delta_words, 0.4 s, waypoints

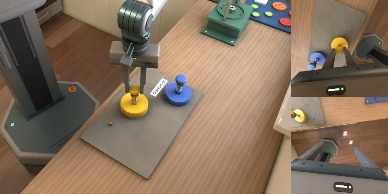R -351 452 401, 0 100 0, -73 0 -68, 128. L -9 654 554, 0 100 0, -100 0 8, 34. Camera 1624, 3 78 62, 100 -4 0

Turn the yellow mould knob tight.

R right 0 tipaway 0 L right 1 down 3 cw 3 close 9
